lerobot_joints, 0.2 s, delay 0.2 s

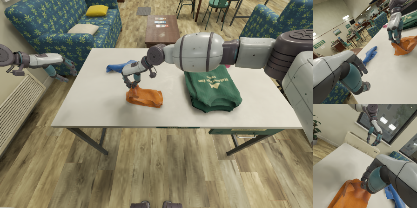R joints 107 26 -102 93 101 -30 -24, 692 145 899, 2 18 -98, 16 97 18, 0, tips 22 46 153, 29 64 155, 6 62 155. L joints 57 78 -39 100 98 -43 -25, 696 467 965, 14 -11 -98, -81 56 -18, 30, tips 21 -33 153, 30 -83 155, 6 -83 155. Torso joints 473. Base. Head 0 55. Camera 192 0 1423, 57 0 -82, 0 -100 0
{"right_j1.pos": 106.7, "right_j2.pos": 26.4, "right_j3.pos": -102.3, "right_j4.pos": 93.4, "right_j5.pos": 101.3, "right_j6.pos": -30.0, "right_j7.pos": -24.0, "right_grip.pos": 0, "right_thumb_x.pos": 21.7, "right_thumb_y.pos": 46.2, "right_thumb_z.pos": 153.4, "right_index_x.pos": 29.5, "right_index_y.pos": 64.5, "right_index_z.pos": 154.9, "right_middle_x.pos": 6.1, "right_middle_y.pos": 62.0, "right_middle_z.pos": 154.7, "left_j1.pos": 57.3, "left_j2.pos": 77.9, "left_j3.pos": -38.9, "left_j4.pos": 100.4, "left_j5.pos": 97.9, "left_j6.pos": -43.0, "left_j7.pos": -25.4, "left_grip.pos": 25, "left_thumb_x.pos": 21.2, "left_thumb_y.pos": -32.6, "left_thumb_z.pos": 153.3, "left_index_x.pos": 30.0, "left_index_y.pos": -82.9, "left_index_z.pos": 154.8, "left_middle_x.pos": 6.0, "left_middle_y.pos": -83.5, "left_middle_z.pos": 154.6, "t1.pos": 473.2, "forward.pos": 0.0, "left.pos": 0.0, "turn_left.pos": 0.0, "pan.pos": 0.0, "tilt.pos": 55.0}

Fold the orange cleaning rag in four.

{"right_j1.pos": 109.0, "right_j2.pos": 19.0, "right_j3.pos": -106.4, "right_j4.pos": 88.0, "right_j5.pos": 98.4, "right_j6.pos": -32.7, "right_j7.pos": -18.2, "right_grip.pos": 0, "right_thumb_x.pos": 22.7, "right_thumb_y.pos": 65.1, "right_thumb_z.pos": 146.8, "right_index_x.pos": 28.9, "right_index_y.pos": 52.7, "right_index_z.pos": 150.2, "right_middle_x.pos": 6.6, "right_middle_y.pos": 55.2, "right_middle_z.pos": 151.2, "left_j1.pos": 57.3, "left_j2.pos": 77.9, "left_j3.pos": -38.8, "left_j4.pos": 100.5, "left_j5.pos": 98.0, "left_j6.pos": -43.0, "left_j7.pos": -25.3, "left_grip.pos": 25, "left_thumb_x.pos": 21.2, "left_thumb_y.pos": -32.7, "left_thumb_z.pos": 153.3, "left_index_x.pos": 30.1, "left_index_y.pos": -82.7, "left_index_z.pos": 154.8, "left_middle_x.pos": 6.0, "left_middle_y.pos": -83.1, "left_middle_z.pos": 154.6, "t1.pos": 472.5, "forward.pos": 0.1, "left.pos": 0.0, "turn_left.pos": 0.0, "pan.pos": 0.0, "tilt.pos": 54.9}
